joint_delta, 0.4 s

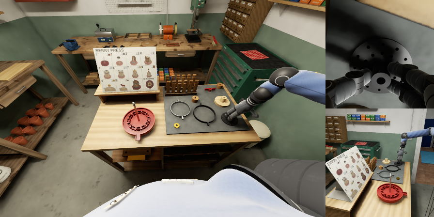R joints 108 96 -116 127 -75 -11 23, 487 -589 910, 18 3 -98, -12 99 0, 22, tips 0 -23 177, 15 22 178, -15 22 178. Torso joints 729. Base. Head -10 50. Camera 129 -24 1540, 63 -11 -77, -18 -98 -1

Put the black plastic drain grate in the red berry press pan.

R500500500500500500500481t500510496i500493497m500493497 B500500500
